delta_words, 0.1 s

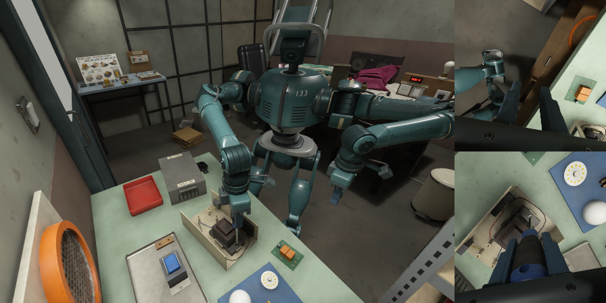R 12 497 394, 1 100 0, 20 -1 -98, 32. L 324 490 458, 0 100 1, -68 1 -74, 26. Base. Camera 662, -2 56 83, 100 3 0

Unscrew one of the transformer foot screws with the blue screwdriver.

R left 1 down 2 away 2 ccw 30 close 32 L right 0 B500500500
